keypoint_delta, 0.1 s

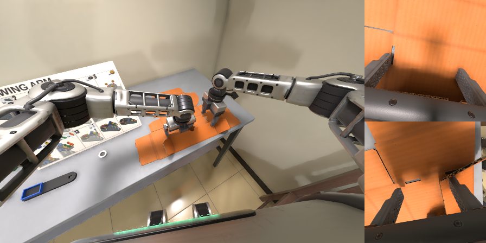R 127 456 390, -9 100 -2, 39 1 -92, 77. L -17 476 334, -11 96 25, 92 0 39, 109. Base. Head -8 52. Camera 493, 0 78 62, 100 0 0

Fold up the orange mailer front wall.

R505511502500497501497503513 L496516499506502497497502496 B500500500
